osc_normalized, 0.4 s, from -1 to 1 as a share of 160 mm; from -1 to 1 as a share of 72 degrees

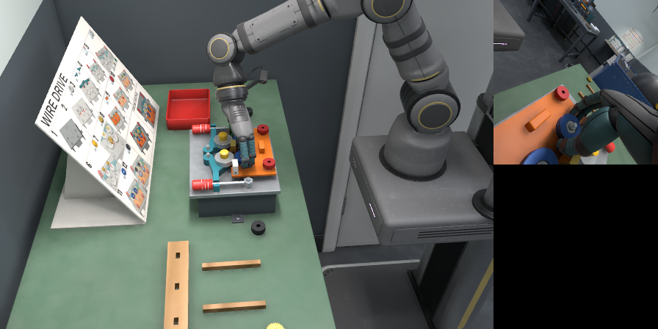R 449 44 921, 0 0 -100, -14 99 0, 38, tips 13 14 105, 20 64 105, 6 64 105. Base. Camera 507 832 1583, -6 -75 -66, -100 8 0

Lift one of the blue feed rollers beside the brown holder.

[0.000, 0.000, 0.030, 0.000, 0.000, 0.000, 0.54, 0.009, 0.104, -0.026, -0.005, -0.045, -0.011, -0.006, -0.039, -0.015, 0.000, 0.000, 0.000]
